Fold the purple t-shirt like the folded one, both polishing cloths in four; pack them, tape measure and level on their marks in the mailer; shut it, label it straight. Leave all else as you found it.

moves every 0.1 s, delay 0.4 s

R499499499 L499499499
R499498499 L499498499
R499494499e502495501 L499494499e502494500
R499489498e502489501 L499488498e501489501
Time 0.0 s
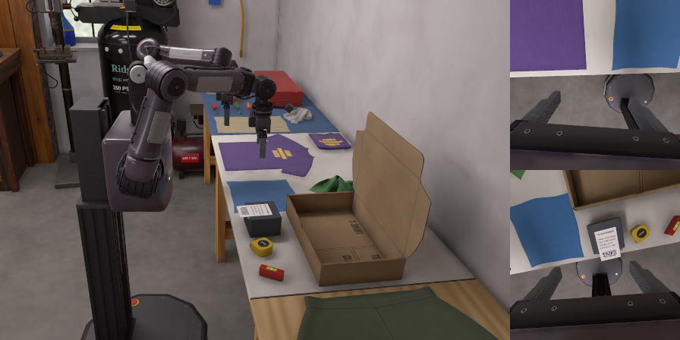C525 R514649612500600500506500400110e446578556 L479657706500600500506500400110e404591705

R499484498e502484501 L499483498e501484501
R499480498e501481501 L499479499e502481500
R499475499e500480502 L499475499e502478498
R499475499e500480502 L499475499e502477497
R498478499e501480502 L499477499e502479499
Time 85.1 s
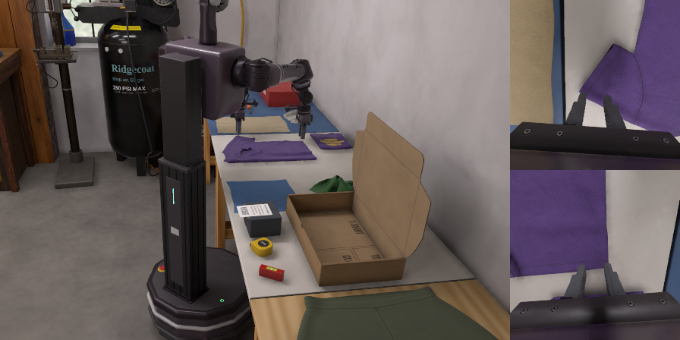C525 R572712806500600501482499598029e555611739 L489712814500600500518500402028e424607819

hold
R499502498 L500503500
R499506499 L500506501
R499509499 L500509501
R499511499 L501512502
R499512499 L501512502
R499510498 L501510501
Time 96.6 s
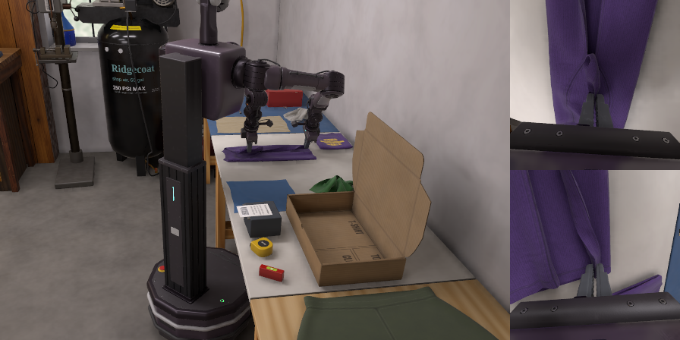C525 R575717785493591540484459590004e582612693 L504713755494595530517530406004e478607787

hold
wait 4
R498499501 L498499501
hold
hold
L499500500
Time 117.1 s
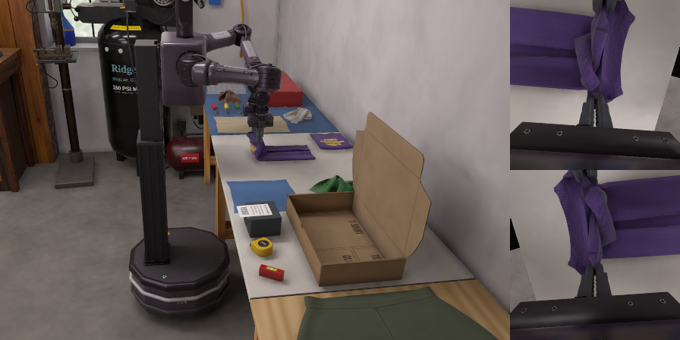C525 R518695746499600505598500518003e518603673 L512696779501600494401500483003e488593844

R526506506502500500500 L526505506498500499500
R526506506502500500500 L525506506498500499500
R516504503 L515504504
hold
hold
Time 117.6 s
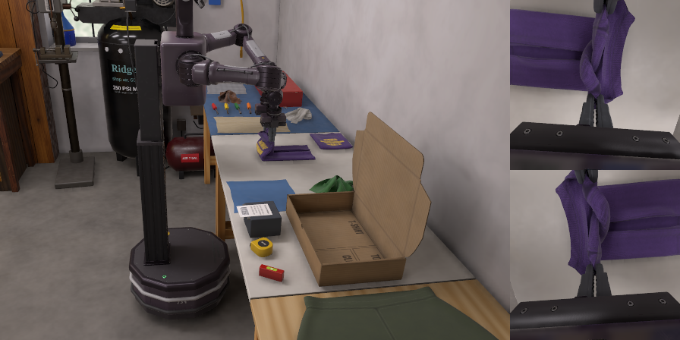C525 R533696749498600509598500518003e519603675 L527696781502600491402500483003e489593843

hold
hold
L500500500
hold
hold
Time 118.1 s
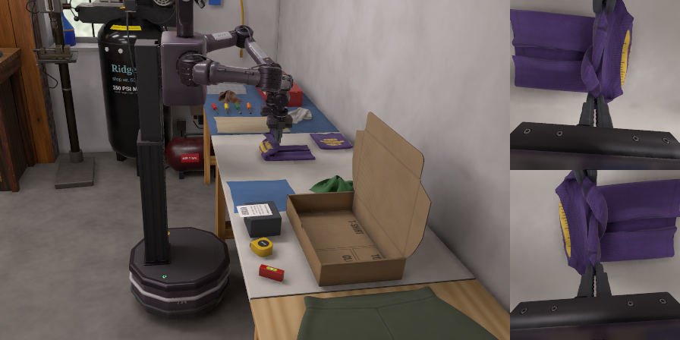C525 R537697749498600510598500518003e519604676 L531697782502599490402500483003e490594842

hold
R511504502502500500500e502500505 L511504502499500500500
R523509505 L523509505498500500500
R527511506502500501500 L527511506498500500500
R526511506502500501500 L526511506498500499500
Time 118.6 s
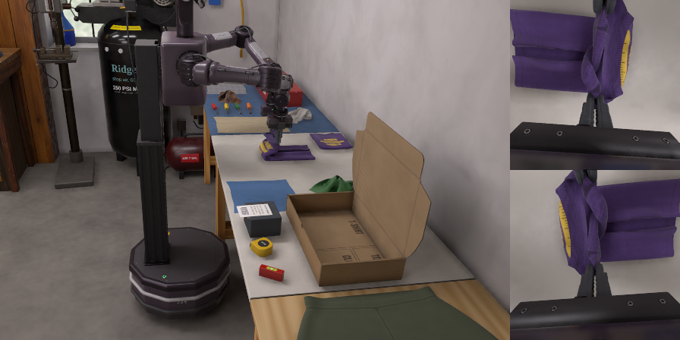C525 R537698750498600510598500518003e519604676 L531698782502599490402500483003e490594842

R524511505 L524510505
R521510505501500499500 L522510505
R520511505 L521511505e511508483
R521511505 L520511504e510508480
R519511504 L518511504
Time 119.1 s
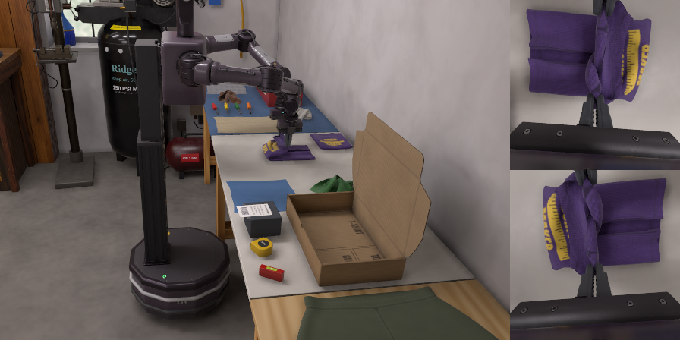C525 R551704752497599513598501518003e520606682 L545704785502599486402499483003e493599837

R516510503 L517510504
R514509503 L515509504
R513508503 L512508503
R511508502 L511507503
R510507502 L510507502
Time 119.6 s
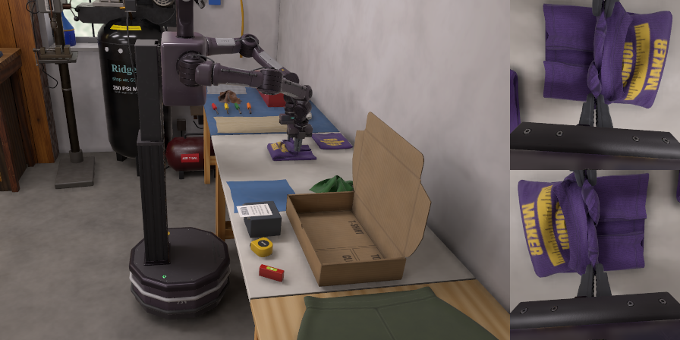C525 R563710754497599514598500518003e520611692 L557710787502599486402500483003e497604828

R508505502 L508505501
R504503501 L505503501
R501501499
L499500500
R498499499
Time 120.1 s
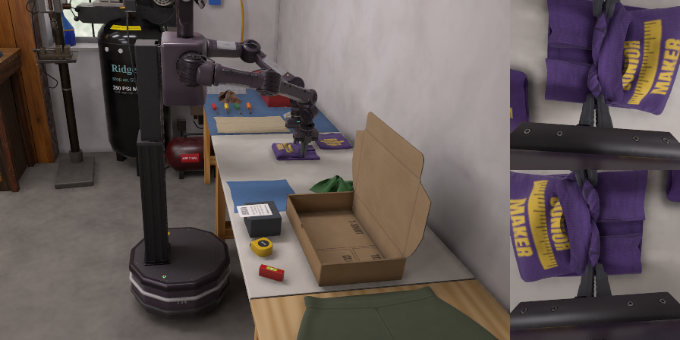C525 R570715756497599514598500518003e519614701 L564714788502599486402500483003e499608821

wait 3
R498500498 L498499500
R497500498
L498499500
hold
hold
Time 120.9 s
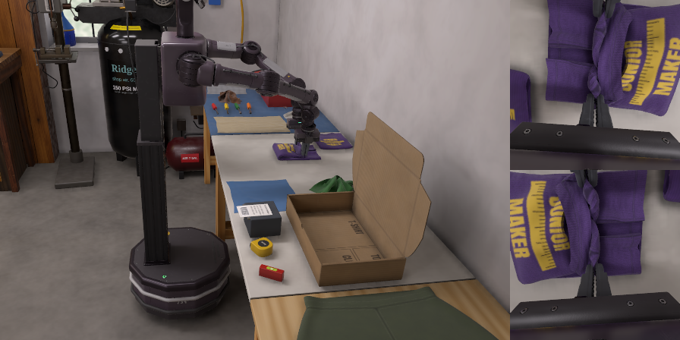C525 R570715756498599514598500518003e519615702 L564715788502599486402500483003e499609820

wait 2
R496494498499500499500 L496495500
R494487498 L494488499501500500500
R491480497499500500500 L491480499502500500500
R488475497498500500500 L488475498502500500500
R486473497e502481491 L486473497502500500500
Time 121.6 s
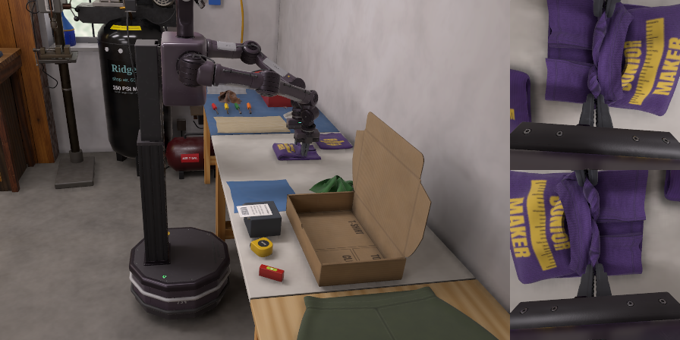C525 R570714755498599513598500518003e519614701 L564714788502599486402500483003e499608821

R485473496498500500500 L485473497
R484475495 L483475497
R481476496 L481476496500500501500e494484510
R478477495 L478477495e493484510
R476478494500500500500 L476478494e492486511
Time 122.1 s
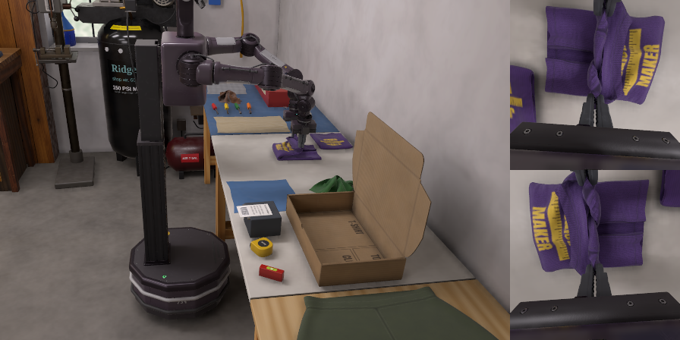C525 R564701754498599510598500518003e520605693 L558701787503599489402501483003e497599828

R476479494 L475480495
R477482494 L477482495
R479484495 L479485495
R480487495e498488491 L480487496
R481488496e498486495 L481488496
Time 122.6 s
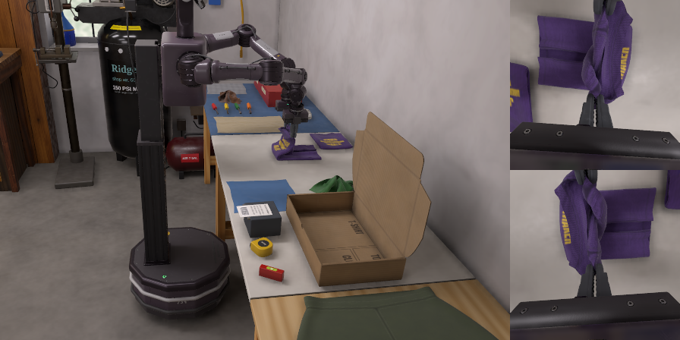C525 R552689752499599510598499518003e520598682 L546689785502599490402500483003e492590837

R481488496e498489494 L481488496
R482490496e498493494 L482489496
R484492496 L484491497
R489493497 L488494497
R493495498e499494499 L493496498
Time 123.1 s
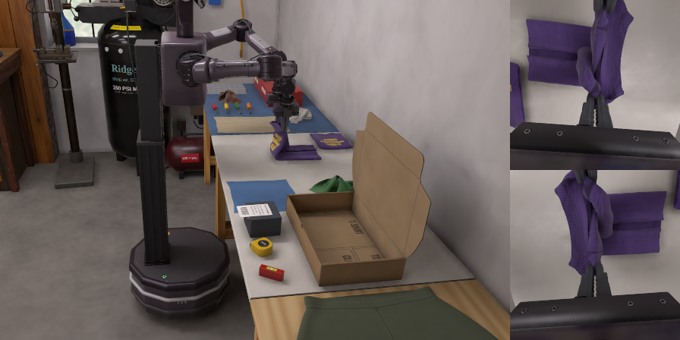C525 R541682750499599510598500518003e518592676 L536682783502599489402500483003e488586842

R496498499e499493501 L496498499
Re500498502
hold
hold
hold
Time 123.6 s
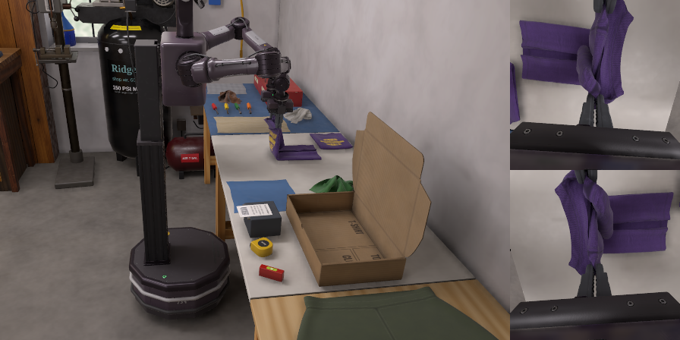C525 R536679749499599510598500518003e517589674 L531679782502599489402500483003e486585844

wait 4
R497496499 L497496499
R495493499 L495493498
R493490498 L493490498
R491489498 L491489498
R492490498 L492490498
R494492498e498491500 L494492499
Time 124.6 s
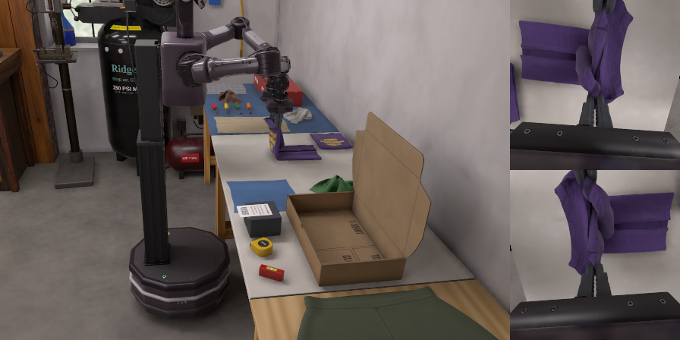C525 R536678749498599510598500518003e517589674 L530678782502599489402500483003e485584845

hold
L498499500
hold
hold
R498499500
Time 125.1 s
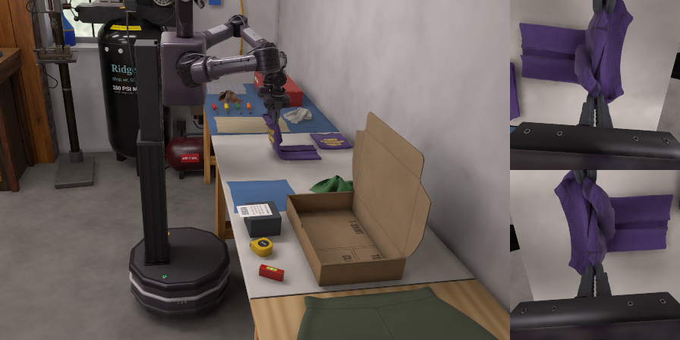C525 R533673749499599510598500518003e516585673 L527673782502599489402500483003e484582846

hold
hold
hold
hold
hold
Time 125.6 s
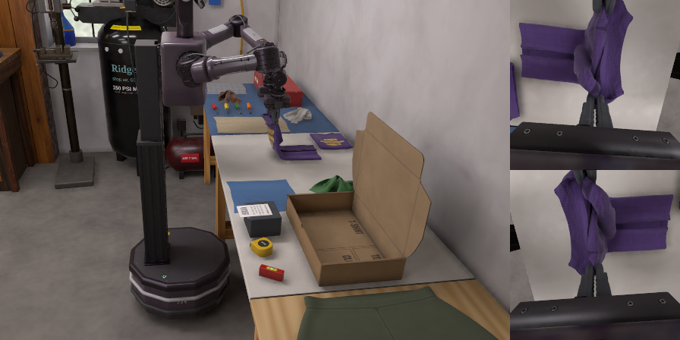C525 R532674749498599510598500518003e516585673 L527674782502599489402500483003e484582846

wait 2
R498499499 L498499499
R495499498 L495499499
R492500498 L491499498
R486500497 L486500497
R481500495 L482500496e498498501
R478501494 L478501495
R476501494 L476501494
R477501495 L477501494
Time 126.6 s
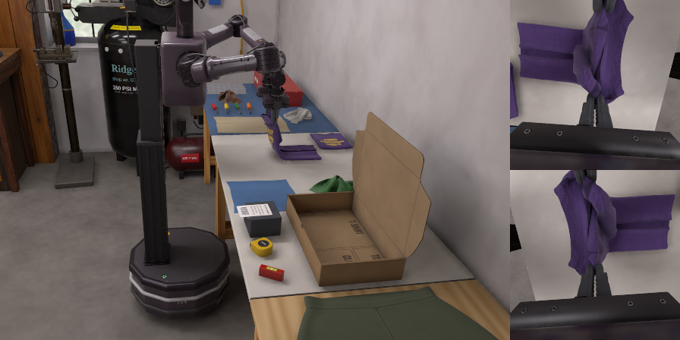C525 R530674748498599510598500518003e516585671 L524674781502599489402500483003e483582847

R480500496 L479500496
R485500497 L484500497
R489500497 L490500497
L495500498
hold
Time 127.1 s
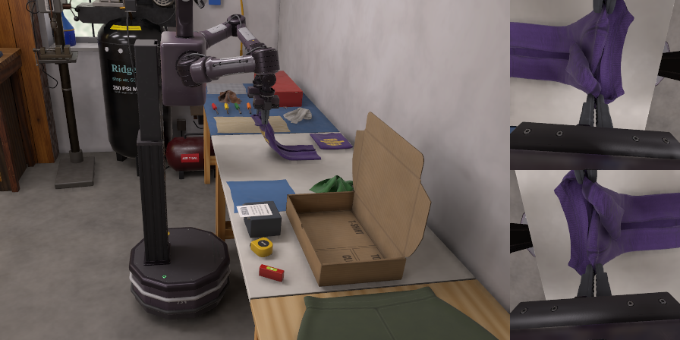C525 R518674746499599510598500518003e515586668 L512674779502599490402500483003e481582850

hold
hold
hold
L498499500
hold
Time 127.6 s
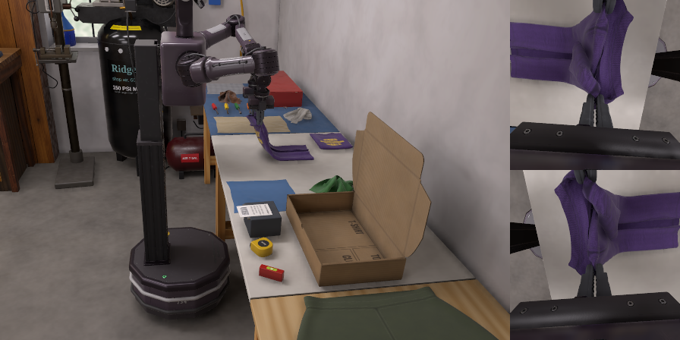C525 R515675745498599510598500518003e515587668 L509675778502599490402500483003e481583850

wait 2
R503499501 L504499501
R509499502 L509499502
R516500503e501498504 L516500504
R522500505e501497507 L522500506
R526499506e502499509 L527499506
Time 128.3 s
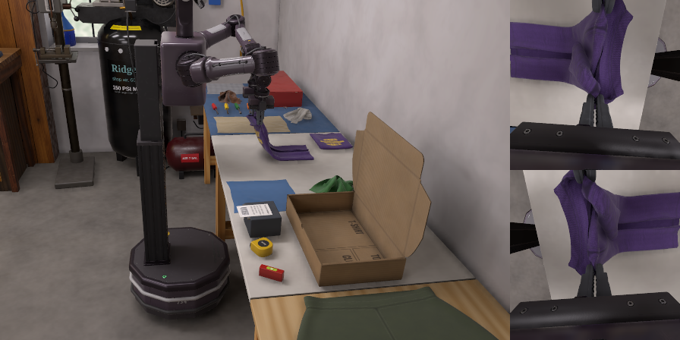C525 R515675746498599510598500518003e515587668 L509675778502599489402500483003e480583850

R528499506e502499510 L529499507
R528500506 L528499507
R527500506 L526500506e508499490
R524500506 L524500506e509498488
R522502505 L523501505
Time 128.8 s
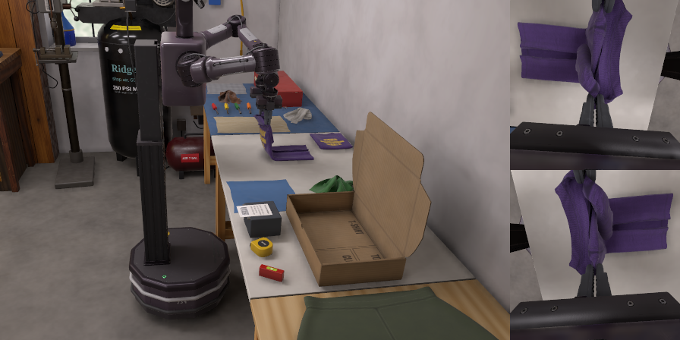C525 R527674748498599510598500518003e516586671 L521674781502599489402500483003e483583847

R521505505 L522505505
R522507505 L521508505
R522509505 L521509504
R521511504 L521511504
R520512504 L520512505
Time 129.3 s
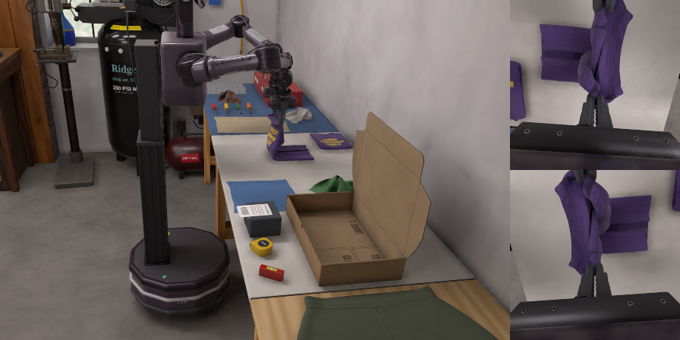C525 R541676750498599510598500518003e517586678 L536676784502599489402500483003e487583842

R519513504 L519513504
R519516504 L520515504
R519518505 L520518504
R519522504 L519522505
R518524504 L518524504
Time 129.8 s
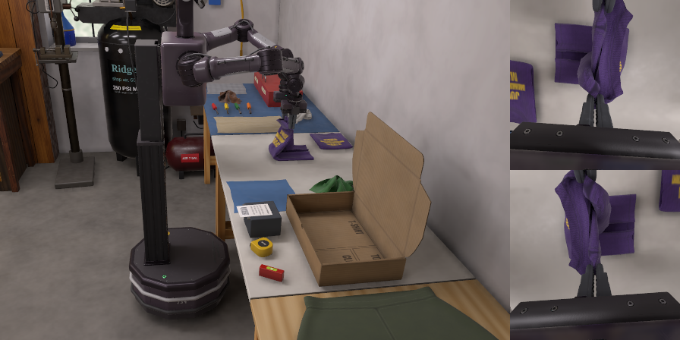C525 R554682753498599510598500518003e519591685 L548682786502599489402500483003e492587836

R515524503 L515524503
R511523502 L511523502
R507523501 L507522502e507514484
R504522501 L503522501
R502522500 L502522500
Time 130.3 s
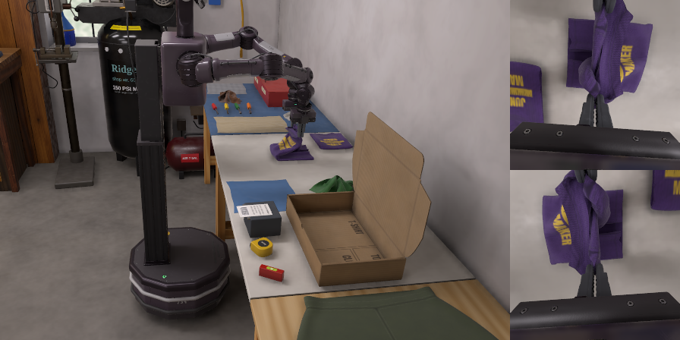C525 R565694755498599510598500518003e520599695 L559694788501599489402500483003e497596827

R501522500 L502522501
R501521500 L502521501
R501518500 L501518500
R500512500 L500513500
R499507499 L499508500
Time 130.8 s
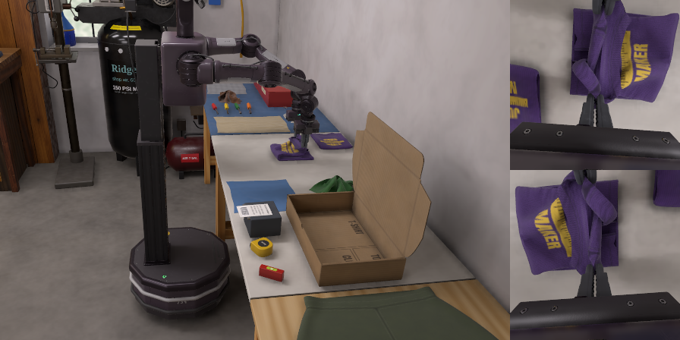C525 R569707755498599510598500518003e520608702 L563707788502599489402500483003e499604821

R499503498
hold
R498500499
hold
R498499499 L498499500
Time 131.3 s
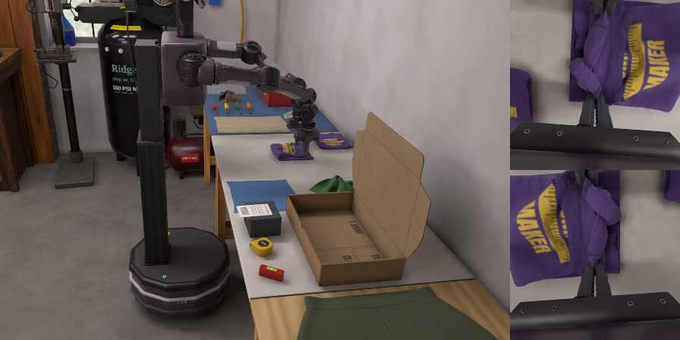C525 R570715756498599510598500518003e519612705 L564715788502599489402500483003e500609819

R496495498 L496495499
R493489498e502491496 L494489499
R490483497e503487491 L490483498
R487478496e503485487 L486479497
R485478496 L484479497
R483480496 L483481496
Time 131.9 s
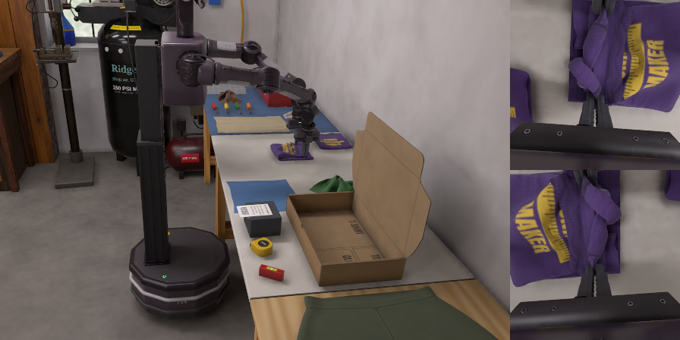C525 R570714756498599510598500518003e519612704 L564714788502599489402500483003e500608819

R480484495 L481484496
R479486494 L478487495
R475489494 L474489494
R471489494 L471489493
R467490492 L468490493e492490512
